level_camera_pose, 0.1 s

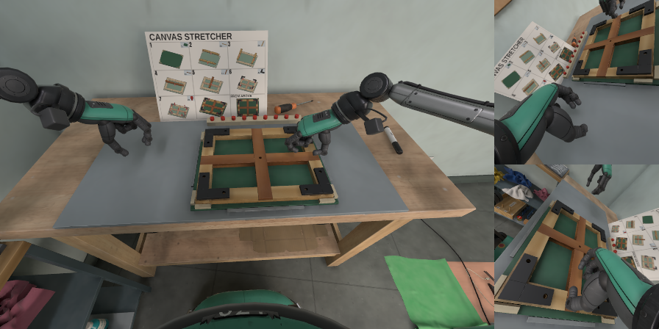R 165 390 368, 0 100 -3, -98 1 18, 23, tips 17 20 107, 16 73 108, 6 43 74, -10 41 66, -21 39 59. L -286 338 348, 1 100 0, -67 0 -74, 41, tips 15 -18 124, 24 -74 125, 6 -75 126, -10 -40 66, -21 -39 59. Base. Head -3 46. Camera 463, 0 77 64, 100 0 0
R541598342500600497402501518023t500500500i500500500m500500500r500500500l500500500 L428585337501600500433500426041t500500500i500500500m500500500r500500500l500500500 B500500500 E500500

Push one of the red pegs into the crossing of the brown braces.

R533598356500600498408500539024
